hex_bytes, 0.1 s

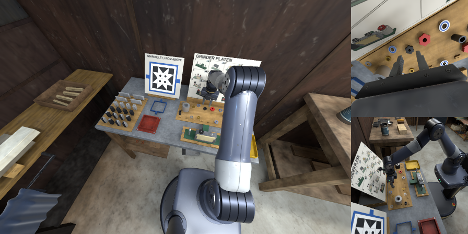R 224 628 574, 0 100 0, 91 0 -42, 36. Base. Camera 703, 0 81 59, 100 0 0

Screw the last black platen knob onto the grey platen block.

800800800800800800AB8800800800
